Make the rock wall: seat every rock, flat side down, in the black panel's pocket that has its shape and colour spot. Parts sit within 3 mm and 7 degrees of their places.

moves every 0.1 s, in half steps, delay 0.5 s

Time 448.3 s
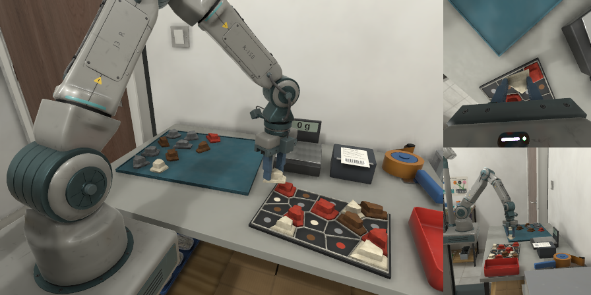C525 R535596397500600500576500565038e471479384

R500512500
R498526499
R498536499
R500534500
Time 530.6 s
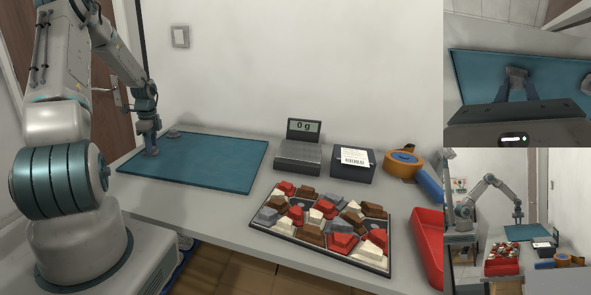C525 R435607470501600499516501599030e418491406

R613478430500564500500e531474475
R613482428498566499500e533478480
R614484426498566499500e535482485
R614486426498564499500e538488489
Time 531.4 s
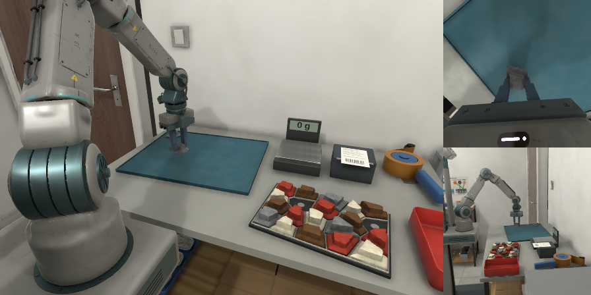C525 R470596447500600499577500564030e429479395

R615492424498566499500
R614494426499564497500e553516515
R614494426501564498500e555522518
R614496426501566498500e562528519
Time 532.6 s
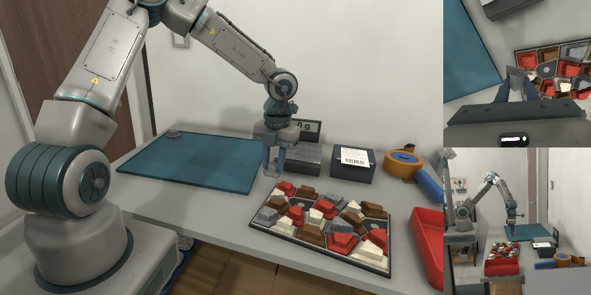C525 R537592403499600499578500437030e460486400

R612510425501564498500e598566467
R603516432501560498500e588568465
R587520443501552498500e578564463
R560522459501534498500
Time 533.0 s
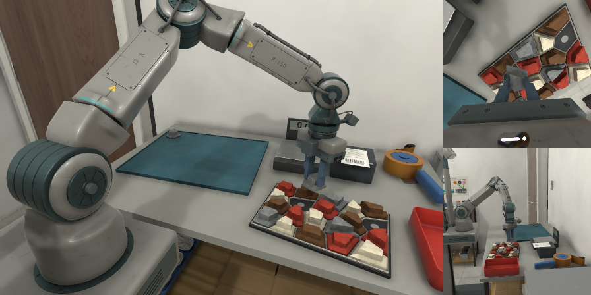C525 R564592385499600499535499406030e484500399

R535522476501520498500
R514512493
hold
hold
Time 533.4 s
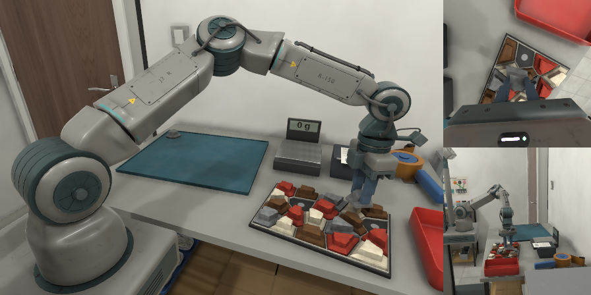C525 R583595372499600499497499400030e499510394

hold
hold
R500500500
R500506500
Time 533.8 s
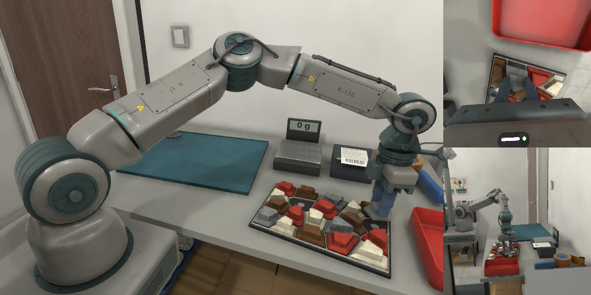C525 R590598368500600500484500401030e507518389

R500520500
R498530499
R498534499
R499532502
R499528502
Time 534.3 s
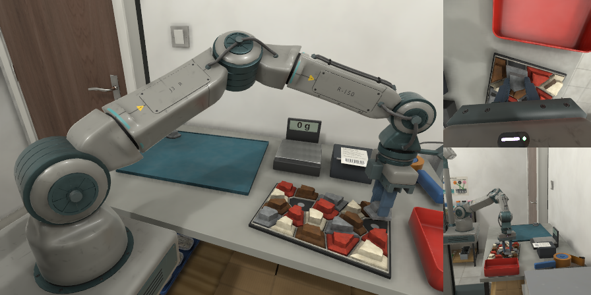C525 R590598368500600500484500401030e507517389

R500520500
R500512500
hold
hold
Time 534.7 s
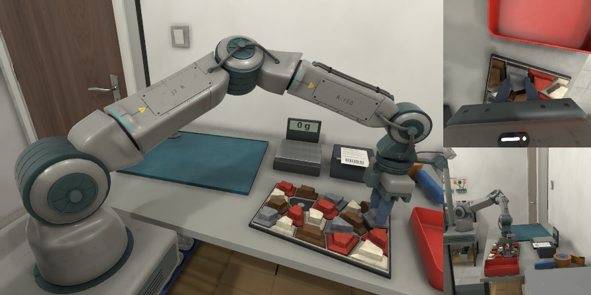C525 R589604368500600500484500401030e508519390

R498502499500500500510
hold
hold
R500502500
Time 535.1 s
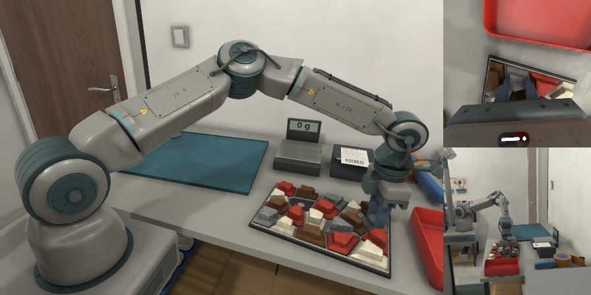C525 R590608368500600500484500401030e509522390

R500500500
R500490500
R499476502
R492462507
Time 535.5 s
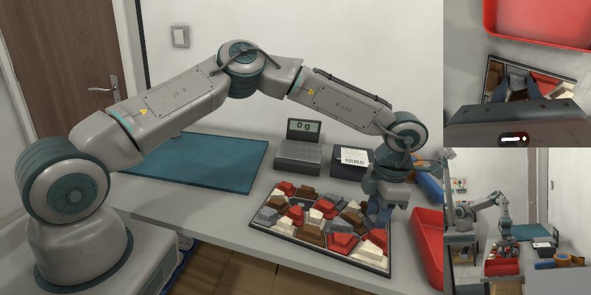C525 R589608368500600500484500401040e508521390

R483458519500496500500e478476514
R462462540500492500500e459470532
R442468562500486500500e441462544
R419476582500482500500e422456553
R407480594500480500500
R402484601499478502500
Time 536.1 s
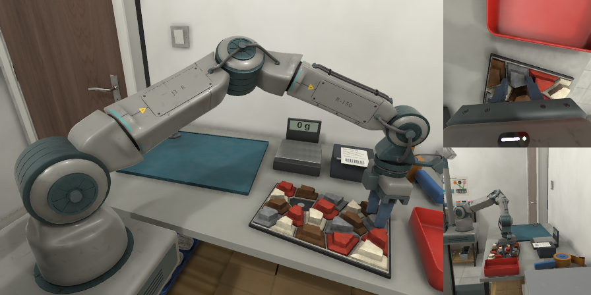C525 R589604368500600500484500401040e507519390

R401486603499478502500e403464544
R400490602499478502500e403470540
R400492602500478500500e404474534
R400492600500478500500e409476527
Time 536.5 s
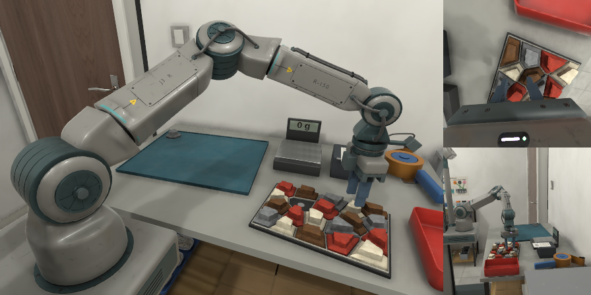C525 R578597380500600500493500400040e496511398

R402494601500478500500e411482522
R401494603499478502500e416486517
R400496602499478502500e419492514
R400496602500478500500e422494513
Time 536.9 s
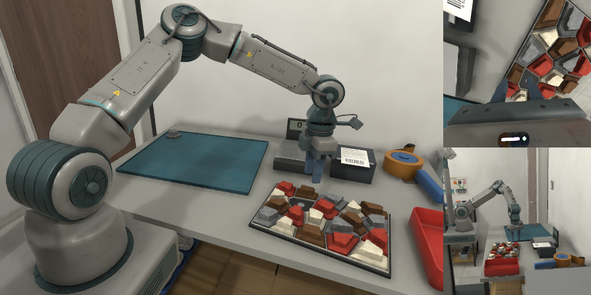C525 R558595401500600500509500400040e476503407

R400498600500478500500e427498511
R401500603500478500500e432504511
R402500601499478502500e438510512
R400500600499478502500e442514511
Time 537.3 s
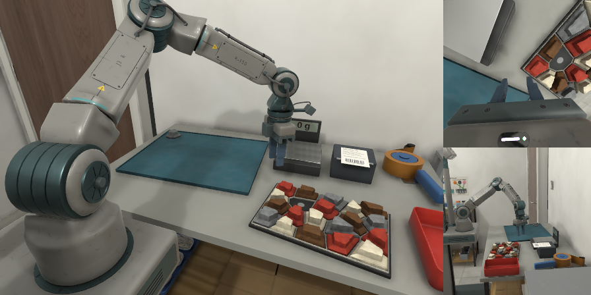C525 R535593425500600499526499404040e453499413

R400502600502478501500e446514509
R400504602502478501500e451520511
R401504603500478500500e457526513
R401504603500478500500e462532516
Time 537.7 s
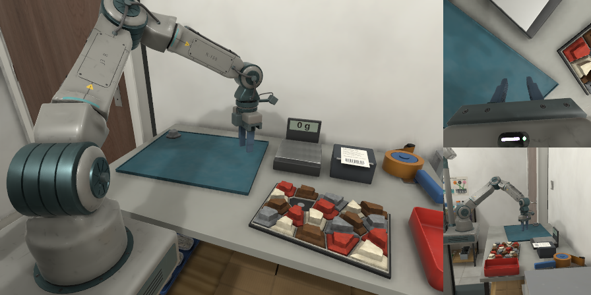C525 R514593446500600499541499409040e438499415

R400506600502478501500e468538518
R400508600502478501500e473544521
R402510601500478500500e483550523
R402512601500478500500e492558527
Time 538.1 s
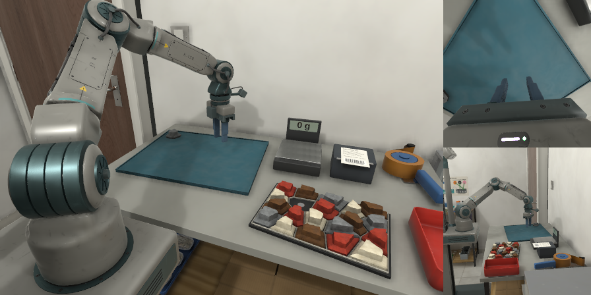C525 R497593464500600499553499415040e430502417

R404516597501478503500e500568529
R412520588501480503500
R426524577502484501500
R450524552502490501500
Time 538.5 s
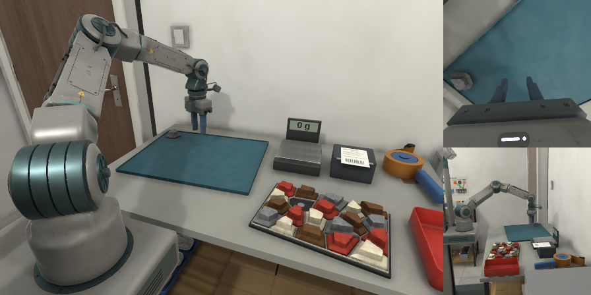C525 R476594485500600499566499425040e423510420

R474522530502494501500
R492512514
hold
R500500500
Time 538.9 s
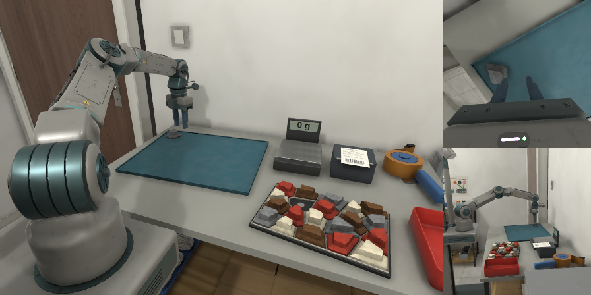C525 R456597505500600498577499436040e422524426

hold
hold
R502508501500500500511
R502518501500502500500
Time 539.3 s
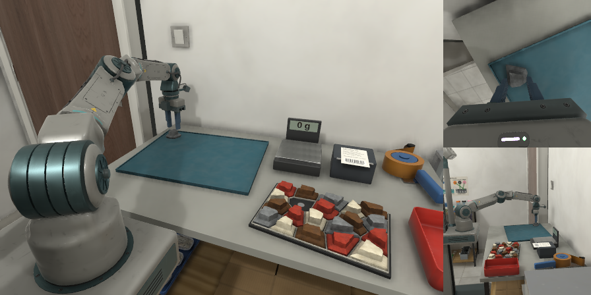C525 R449601513500600499580499440040e426533429

R502526501
R502528501
R502524501
R500518500
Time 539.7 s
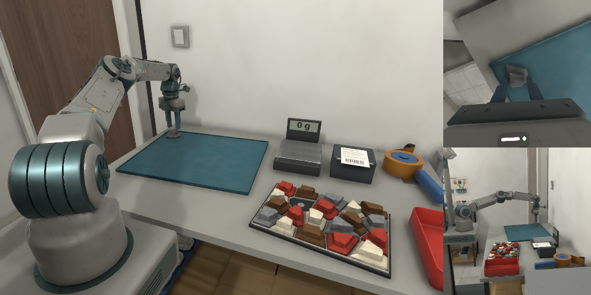C525 R449602513500600499580500440040e426533429

R500508500
hold
hold
R500500500500500500460
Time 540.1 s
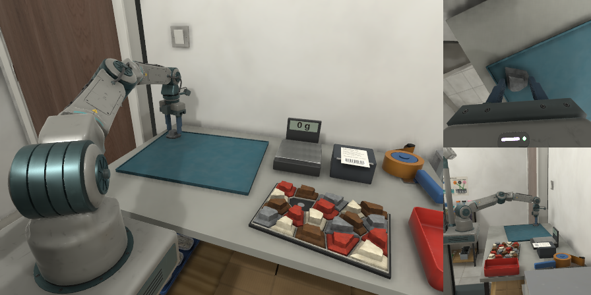C525 R449606513500600499580499439051e426535430

R500500500500500500460
R500504500500500500466
R500504500
hold
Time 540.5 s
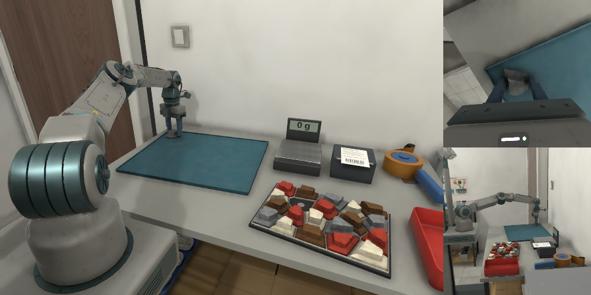C525 R449609513500600499580499439051e426536430

hold
hold
hold
R500492500
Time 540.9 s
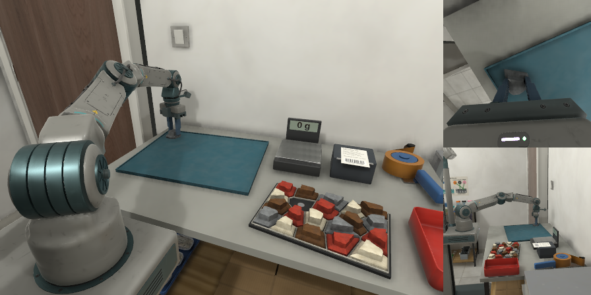C525 R449608513500600500580500439033e426536430

R502480496
R514466484500506500500
R532462464500510500500
R553462440500518500500
R570466417500524500500e473424472
R581472403498528499500
R589476395498530499500
R592480392498532499500
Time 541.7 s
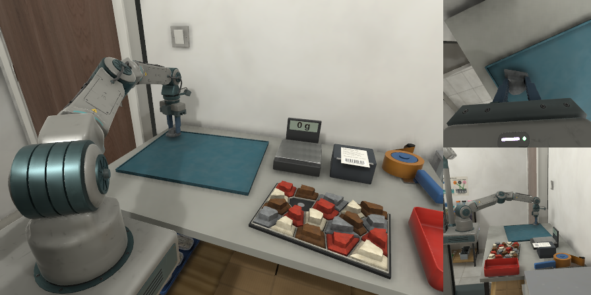C525 R450605512500600499579500438033e425532429

R592482392498532499500e510446474
R591484394498532499500e514456478
R593486395498532499500e522462479
R595488391500532500500e531466481
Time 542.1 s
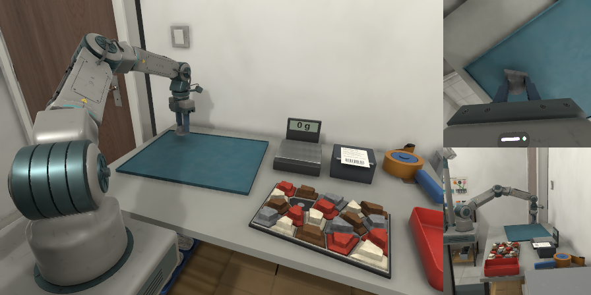C525 R463598497500600500568500427033e420517423

R593490390500532500500
R592492392498532499500
R593492395498532499500
R592494392500530500500e550486492
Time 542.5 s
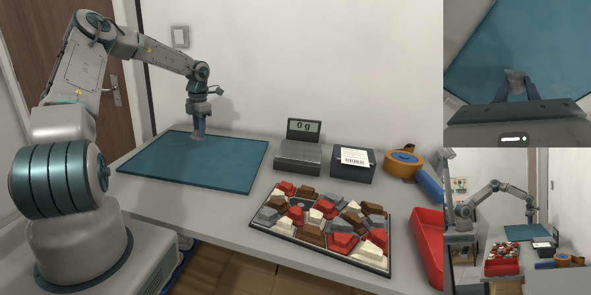C525 R482594475500600500550500413033e422505418

R592496392500530500500
R590498391498532499500
R592498392498532499500
R592500392501532498500e570504494
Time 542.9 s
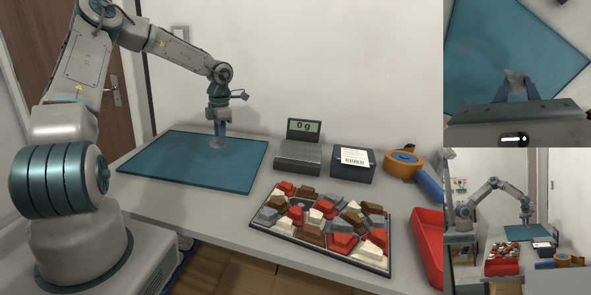C525 R501592452500600500529500404033e430498414

R592502392501532498500
R590508391498532499500
R589510393498530499500
R581516403500528500500e585524487
